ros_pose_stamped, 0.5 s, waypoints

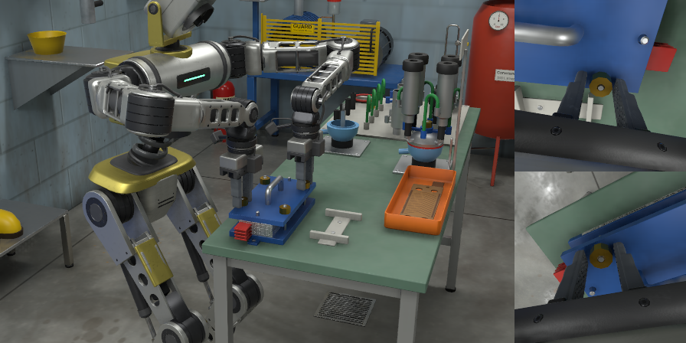R 311 -68 61, 0 0 -100, -9 100 0, 33. L 369 106 62, 0 0 -100, -17 99 0, 33. Base. Camera 1244 -1231 708, -57 74 -36, 80 61 0
right_pose: {position: {x: 0.3114, y: -0.0681, z: 0.0610}, orientation: {x: 0.043, y: -0.999, z: -0.001, w: 0.002}}
right_gripper: {position: 0.0329}
left_pose: {position: {x: 0.3691, y: 0.1055, z: 0.0615}, orientation: {x: -0.085, y: 0.996, z: 0.002, w: 0.002}}
left_gripper: {position: 0.0329}
base: {forward: 0.0000, left: 0.0000, turn_left: 0.000}

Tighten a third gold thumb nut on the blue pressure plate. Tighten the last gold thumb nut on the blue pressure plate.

right_pose: {position: {x: 0.3111, y: -0.0671, z: 0.0609}, orientation: {x: -0.230, y: -0.973, z: 0.002, w: -0.001}}
right_gripper: {position: 0.0000}
left_pose: {position: {x: 0.3695, y: 0.1055, z: 0.0605}, orientation: {x: 0.190, y: 0.982, z: 0.000, w: 0.002}}
left_gripper: {position: 0.0000}
